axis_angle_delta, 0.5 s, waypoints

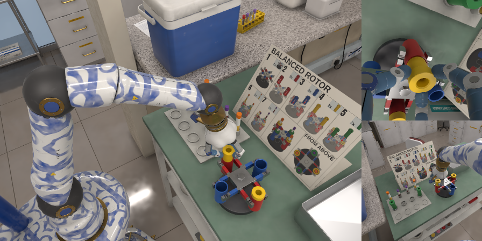R 451 -278 1037, 21 -17 -96, 78 -56 27, 32, tips 0 -24 147, 21 11 147, -21 12 146. Camera 8 -484 1741, 50 43 -76, 59 -81 -7

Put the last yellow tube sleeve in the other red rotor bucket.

position: 0.0 0.0 -2.6; rotation: -0.60 -0.80 0.00 0.5; gripper: 1.8; thumb: 0.0 0.8 -0.3; index: -0.8 -0.6 -0.4; middle: 0.8 -0.4 -0.3
